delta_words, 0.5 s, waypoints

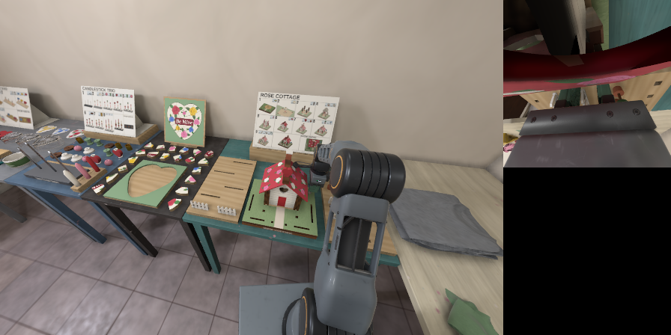R 280 570 517, 0 100 0, 22 -1 98, 27. Base. Camera 630, 0 66 75, 100 0 0

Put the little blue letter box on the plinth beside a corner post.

R down 4 tipaway 0 open 14 B500500500
